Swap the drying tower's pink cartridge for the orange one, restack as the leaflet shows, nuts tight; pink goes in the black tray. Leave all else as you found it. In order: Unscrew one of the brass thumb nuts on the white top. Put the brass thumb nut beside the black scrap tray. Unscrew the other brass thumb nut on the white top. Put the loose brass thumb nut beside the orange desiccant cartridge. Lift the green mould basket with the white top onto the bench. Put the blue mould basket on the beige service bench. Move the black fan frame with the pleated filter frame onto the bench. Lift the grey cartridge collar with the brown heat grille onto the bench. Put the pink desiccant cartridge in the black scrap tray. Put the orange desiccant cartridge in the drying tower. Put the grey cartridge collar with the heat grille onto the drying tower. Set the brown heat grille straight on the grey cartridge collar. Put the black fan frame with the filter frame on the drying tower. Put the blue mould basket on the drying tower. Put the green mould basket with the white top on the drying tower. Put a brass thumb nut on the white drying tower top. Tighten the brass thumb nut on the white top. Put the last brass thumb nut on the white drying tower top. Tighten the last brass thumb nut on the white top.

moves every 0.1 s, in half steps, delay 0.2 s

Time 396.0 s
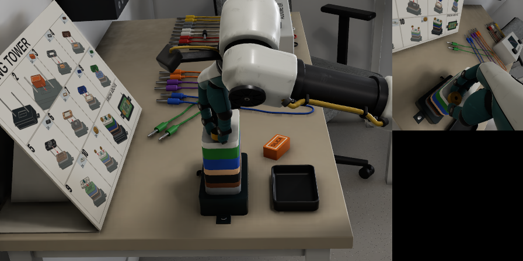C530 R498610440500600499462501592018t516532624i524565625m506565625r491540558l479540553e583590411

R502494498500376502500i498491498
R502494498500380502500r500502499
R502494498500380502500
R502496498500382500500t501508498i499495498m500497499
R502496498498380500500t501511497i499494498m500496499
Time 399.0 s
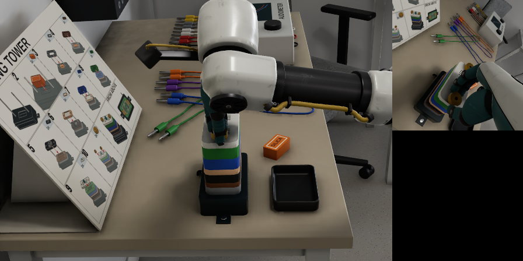C530 R498610441500600500499500600021t515530624i524566626m506567626r490540566l479539559e576583411

R504496499500378500500t500512496i499492498m500493498r500500497l501501497
R502496500500376500500r500500497
R502496500500376502500r500500497l500500498
R502496498500380502500r500500497l500500498
R502494498500380502500t499510497i499494498m500495498l500500498
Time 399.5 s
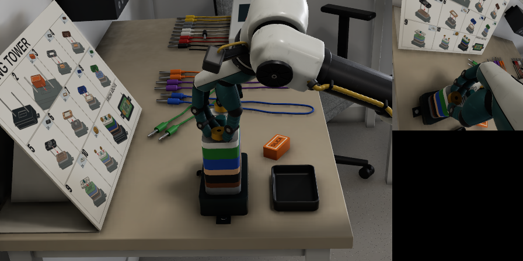C530 R499610441501600500418501557018t516532623i524565625m506566625r490540561l479540555e590597418

R502496498500380500500t499508498i499496499m500496499r500501498l500501498
R502496498498380500500t499510498i499496499
R502496498498382500500t500512496i499494498m500495498r499501499l500501499
R502496498498380500500t500514496m500494498r499501499l500501499
R500496498498380500500
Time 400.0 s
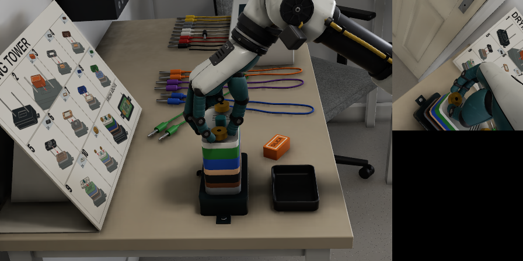C530 R499610441500600501405501470019t515531624i523565625m506565625r491541558l479540552e590597437

R499494496498380500500t500515496i499493499m500493498r500501499l500501499
R501494496498402500500t500508498i500496499m500497499
R501494494498438500500t499500500i500500499m500501500r500500501l500499500
R501496494498494500500t500498500i500502500m500503500r500499501l500499501
R503496495500552500500t499497500i500505500m500505500
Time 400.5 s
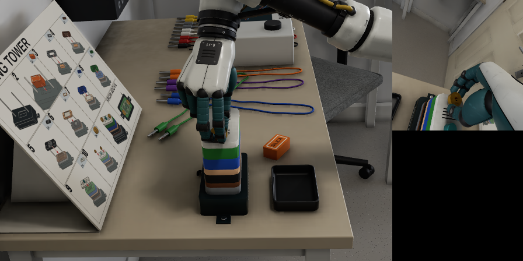C530 R498610442500600500476500403019t516530624i524564625m505564625r490542556l478542551e575579447

R505498497502594500500t500498499
R505498497500614500500i500502500
R503496495500620502500t500498500r500500502l501500502
R503498495500622500500t500497500i500501500m500501500r500499504l501498503
R501498494500624500500t500497501l501499505
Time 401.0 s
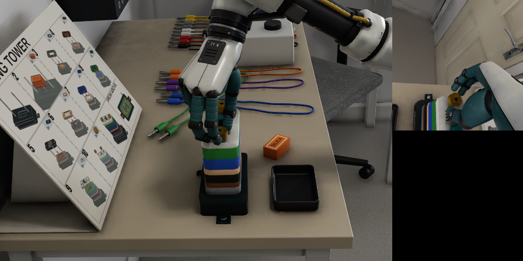C530 R499610441500600500434501425027t515526624i524569625m505569625r490541557l478541552e584590446

R501498496500620500500i500502501l500499503
R501496496502618500500m501501501r500500502
R502498498502620500500r500500502l500500502
R501498496504622499500r500500502
R501498496503624497500r500500502
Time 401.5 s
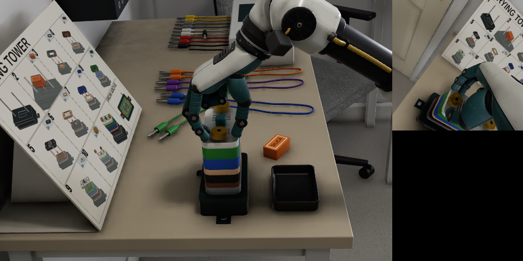C530 R499610441500600499401500517032t515523625i524571626m506571625r490540562l478539556e591599426

R499496494502622498500t500506500i500494500m500494500r500500503l501500502
R499496496502624498500
R500494498502616500500t500506500i500493500m500494500
R502494498502578500500t500501500i500498500m500498499
R503494497502530500500t500504499i499497499m500496498r500500499l500500499
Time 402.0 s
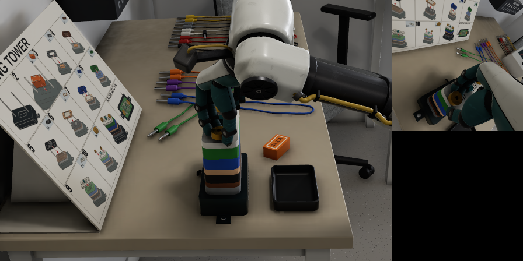C530 R498610440500600499475501597024t515528625i524566626m506567626r490540566l479539560e579586411

R505496497500464500500t501510497i499494498m499493497r500500497l500500497
R505496497500414500500t501515495i498491497m499491496
R507496496500386500500r500500497l501500497
R506494499500378500500t499514496i498490497m500490497r500500497
R504494499500376500500r500500497l501501498
